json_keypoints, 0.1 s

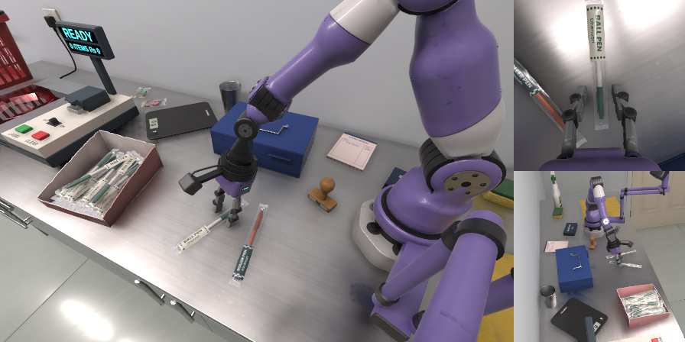R 283 190 17, 9 30 -95, 99 -11 6, 34. Camera 55 340 409, 47 -52 -71, -74 -67 0
{"arm": {"points": [271.6, 154.4, 131.2, 255.6, 193.0, 15.5, 309.5, 187.0, 18.8]}}

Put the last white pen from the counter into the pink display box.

{"arm": {"points": [270.7, 153.9, 130.1, 263.4, 192.2, 15.0, 301.4, 188.0, 17.6]}}
